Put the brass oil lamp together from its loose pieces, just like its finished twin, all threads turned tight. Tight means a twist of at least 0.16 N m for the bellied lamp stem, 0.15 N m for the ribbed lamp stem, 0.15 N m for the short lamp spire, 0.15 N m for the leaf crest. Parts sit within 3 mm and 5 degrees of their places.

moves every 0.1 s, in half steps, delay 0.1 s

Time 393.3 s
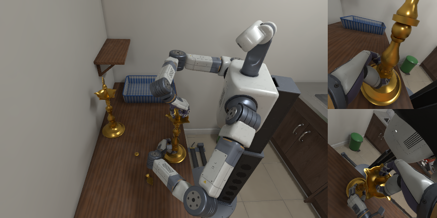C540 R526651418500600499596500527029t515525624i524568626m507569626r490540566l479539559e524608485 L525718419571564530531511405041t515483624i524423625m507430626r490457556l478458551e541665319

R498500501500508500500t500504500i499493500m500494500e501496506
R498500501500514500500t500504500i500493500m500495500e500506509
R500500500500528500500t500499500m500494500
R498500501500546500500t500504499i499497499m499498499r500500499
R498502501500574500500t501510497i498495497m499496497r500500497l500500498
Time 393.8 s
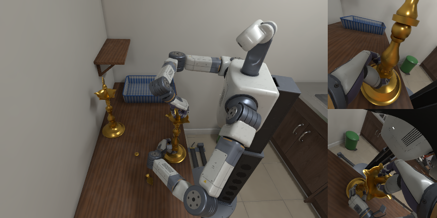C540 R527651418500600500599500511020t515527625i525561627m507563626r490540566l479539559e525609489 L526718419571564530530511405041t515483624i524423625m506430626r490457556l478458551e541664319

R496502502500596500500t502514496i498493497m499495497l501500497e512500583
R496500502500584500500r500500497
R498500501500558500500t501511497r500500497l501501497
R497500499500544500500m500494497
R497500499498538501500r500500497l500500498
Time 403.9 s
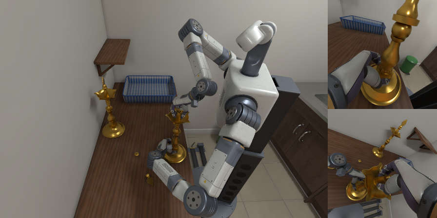C540 R527651419499600500420500560016t514530624i524561626m506560626r490542556l478542551e534574477 L526718419571564530530511405041t516483624i525423625m507430626r490457556l478458551e541665319

R499500498502546499500
hold
R497500499
hold
R497500499497498499500t503515496i499492498m500493497
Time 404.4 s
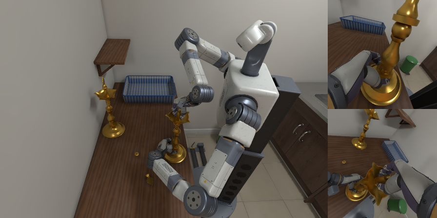C540 R527651419499600501442499581016t514530624i524561626m506560626r490542556l478542551e534575473 L526718419571564530530511405041t516483624i525423625m507430626r490457556l478458551e541665319

R497500499497496499500t499500500i500499500m500499500
R497500499499482498500t500498500i500502500m500502500
R497500499499464498500t500496500i500504500m500504500
R497502499499440498500t501492499i500509499m500511499r500499502l500499501e490518544
R498502501499416498500i500508499m500511499r500497503l501498505e486528569
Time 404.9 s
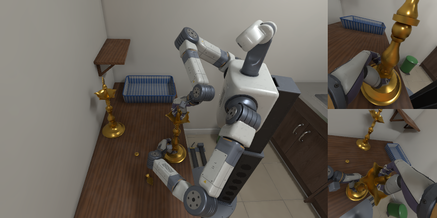C540 R527651418499600500428499569023t514526624i524565626m506563626r490542556l478542551e533576478 L526718419571564530531511405041t516483624i525423625m507430626r490457556l478458551e541665319

R499502503499400498500t501497500i500505500m500506500r500499506l500498504e486534588
R499500503500396500500t501501500r500499504l501498504e490542600
R501500502500398500500m501499500r500500503l500499504
R501500502500396500500r500500502l501500504
R499500503498396501500r500500502
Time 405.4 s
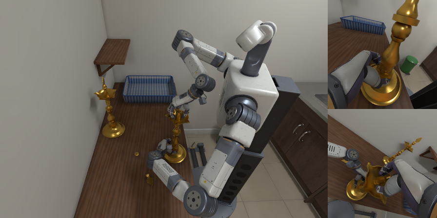C540 R526651418500600501401500488034t515522624i524571626m506571626r490540562l478539557e532586503 L525718419571564530531511405041t516483624i525423625m507430626r490457556l478458551e541665318

R498500501497394499500r500500502e526536603
R498500501499400498500r500500502l500500501
R498500501500408500500r500500502
R498500501497416499500
R497500499497416499500
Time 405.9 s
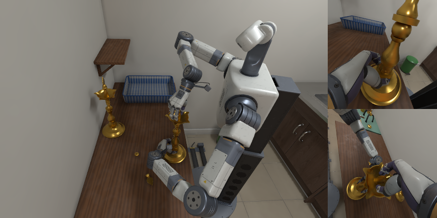C540 R526651418500600501447501415034t515523624i524571626m507571625r490540565l479539559e537594523 L525718419571564530531511405041t516483624i525423625m507430626r490457556l478458551e541665319

R497500499497416499500
R499500498500414500500e482582495
R500500500500406500500
R500502500500400500500
R499500498500398500500e468538438
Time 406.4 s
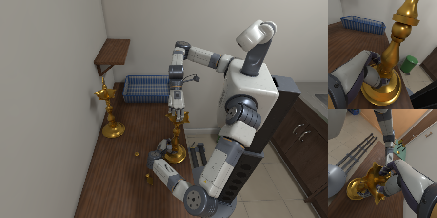C540 R526651418500600500523500403034t515523624i524571626m507571625r490540566l479539559e533611519 L525718419571564530531511405041t516483624i525423625m507430626r490457556l478458551e541665319

R499500498500394500500e467520425
R500500500498394501500
R500500500498394501500
R502500499501396502500e479478408 Le497498504
R502500499501396502500e486428409
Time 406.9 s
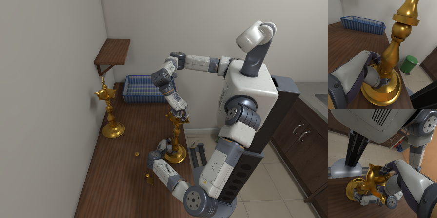C540 R526651418500600499588499453034t515523624i524571626m507571625r490540566l479539559e527616503 L525718419571564530531511405041t516483624i525423625m507430626r490457556l478458551e541665318

R500500500501394502500e493418410
R500500500500414500500e500438429
R501500502500454500500
hold
L499500503
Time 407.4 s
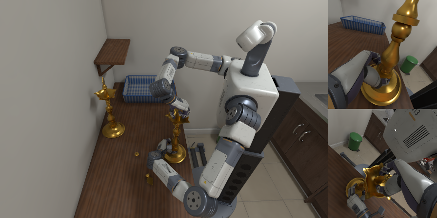C540 R527651418500600500596500527034t515523624i524571626m507571625r490540566l479539559e525602484 L525718419571564530531511405041t516483624i525423625m507430626r490457556l478458551e541665319

hold
hold
hold
Re498512501
Re496528502
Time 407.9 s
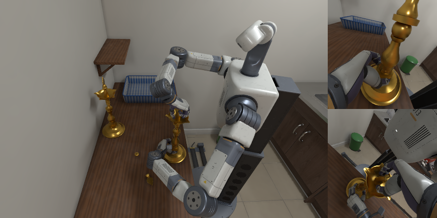C540 R527651418500600500596500527034t515523624i524571626m507571625r490540566l479539559e525602484 L525718419571564530531511405041t516483624i525423625m507430626r490457556l478458551e541665319

Rt500501501i500496500m500498500e496538502
R500500500500502500500t500504501i500493500m500495500
R500500500500504500500t500504500
R500500500500508500500t500506500i500493500m500495500
R500500500500512500500t500506500i500493500m500495500
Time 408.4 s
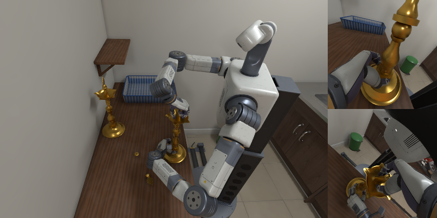C540 R526651418500600500597500525025t515526625i524565626m507567625r490540566l479539559e524607485 L525718419571564530531511405041t516483624i525423625m507430626r490457556l478458551e541665319

R498500501500526500500i500498499m500495500
R499500503500542500500t500499500m500495500
R499502503500568500500t500503499i499496499m500499500
R498502501500594500500t502515496i498489498m499494497r500500499l500500499e511502579
R496500502500610500500t503526491i498485496m499490495r500500497l501500497
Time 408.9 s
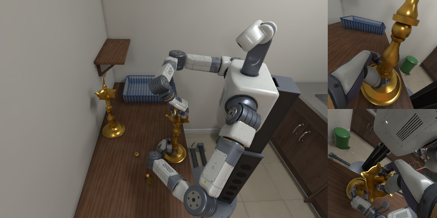C540 R527651418500600500600500494020t514528625i524563626m507562626r490540566l479539559e525608492 L525718419571564530531511405041t516483624i525423625m507430626r490457556l478458551e541665319

R496500502500614500500t504532487i497482493m499487493e527488604
R498500501497590499500r500500497
R498500501498562501500t505530488m499487494r500500497l501500498
R498498501498544501500t507530488l500500498e516478534
R497498499500538500500t508530488r500500497l500500498
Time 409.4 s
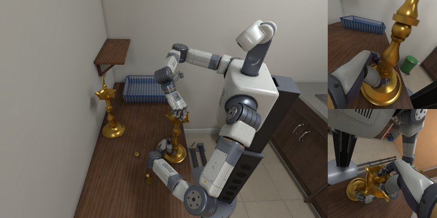C540 R526651418500600500563500422016t511531624i525561626m506562625r490540562l479539556e530606513 L525718419571564530531511405041t516483624i525423625m507430626r490457556l478458551e541665319

R497500499500538500500t509530488r500500497l500500498
R497500499501538502500
R497498499501536502500t510530488r500501498l500501498
R497498499500532500500
R499500498500490500500 L500500500500500500500
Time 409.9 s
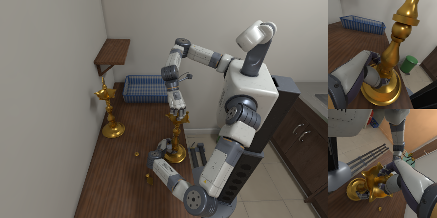C540 R526651418500600500530500405015t511531624i525560625m505561625r491540558l479540553e534600520 L526718419571564530530511405041t516483624i525423625m507430626r490457556l478458551e541665319

Rt511530488i495483494r499501499l500501499
hold
R500500500
Ri496482493r500501499l500501499
R499500498500504500500 L499500498
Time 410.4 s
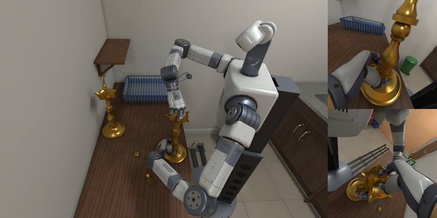C540 R526651418500600500537500407016t513530624i524561626m505560625r490541557l478541552e533602519 L526718419571564530530512405041t516482624i525423625m507430626r490457556l478458551e541666319

R499500498500514500500 L497500499
R499500498500522500500e509476509
R499500498500524500500
R499500498500522500500
R499500498501518502500
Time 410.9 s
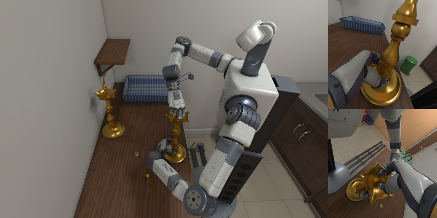C540 R526651419501600500524499403016t512530624i524561626m505560625r490542556l478542551e535598521 L525718419571564530530512405041t516482624i525423625m507430626r490457556l478458551e541666319

R499500498501512502500t511531487i496482493r500501500
R501500497502510499500 L499500498
R499500498502510499500
R501500497501510502500
R501500497501510502500t513531487
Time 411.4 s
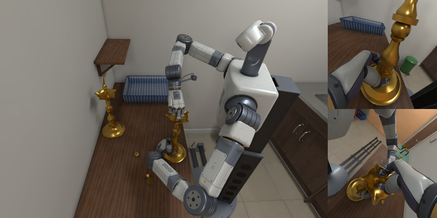C540 R526651418501600500514500401016t511530624i523561626m505560625r490543556l478542551e536595522 L525718419571564530530512405041t516482624i525423625m507430626r490457556l478458551e541666319

R502500499500508500500
R502500499500508500500
R502500499500498500500 L500500500500500500500
hold
R502500499
